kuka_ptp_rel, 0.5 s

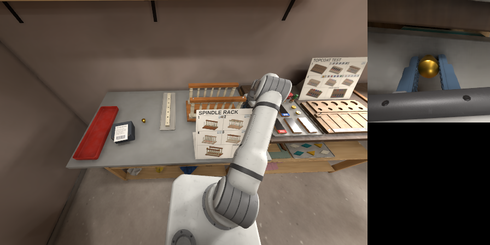R joints 23 60 65 0 55 51, 699 -265 15, 0 0 -100, -96 -28 0, 26. Torso joints 482. Base. Camera -1 156 707, 62 5 -79, 8 -100 0

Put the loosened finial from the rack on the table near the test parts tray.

PTP_REL {A1 0.00, A2 0.09, A3 -0.05, A4 -0.01, A5 -0.10, A6 0.06}
GRIP(44.1)
